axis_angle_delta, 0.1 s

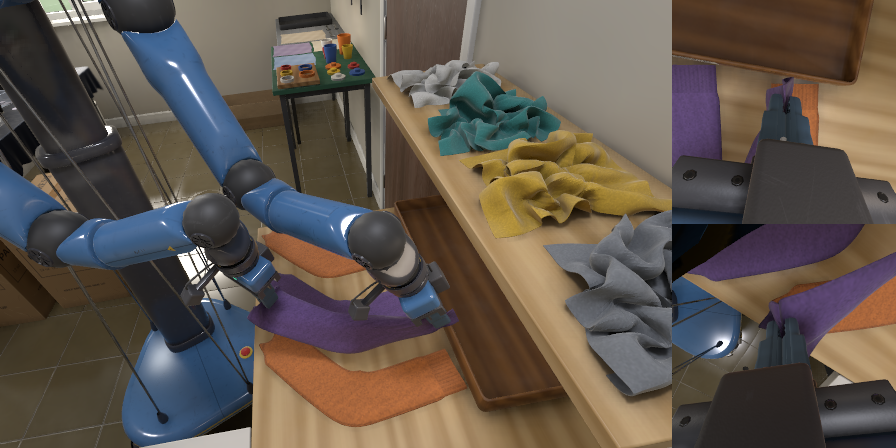R 451 204 139, -7 20 -98, 94 33 0, 5. L 664 423 141, 20 42 -88, 91 -42 0, 5. Base. Camera 901 115 668, -67 37 -65, 54 84 -8

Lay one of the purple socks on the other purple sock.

right position: 0.0 -0.1 0.0; gripper: 0.7
left position: 0.0 -0.1 0.0; gripper: 0.6
base: -3.9 1.8 0.0
